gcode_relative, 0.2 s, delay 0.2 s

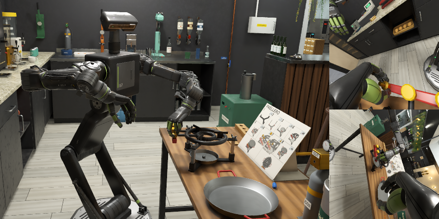R 403 -427 313, 42 2 -91, 15 98 9, 27, tips 15 26 125, 21 68 126, 4 68 125, -13 69 122, -27 70 109. L 453 -80 169, 0 0 -100, 34 94 0, 16, tips 16 -30 124, 24 -60 125, 6 -61 125, -10 -41 56, -22 -42 51. Base. Camera 1131 -1421 734, -46 84 -28, 87 49 5

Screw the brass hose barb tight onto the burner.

T2 G91 G1 X0.0 Y-0.6 Z0.5 A0.0 B0.0 C-15.0 S2.5
T2 M100 (thumb) 2.0 16.0 5.0
T2 M100 (index) 1.7 -10.0 3.0
T2 M100 (middle) 0.5 -10.1 3.8
T2 M100 (ring) 1.3 1.4 0.1
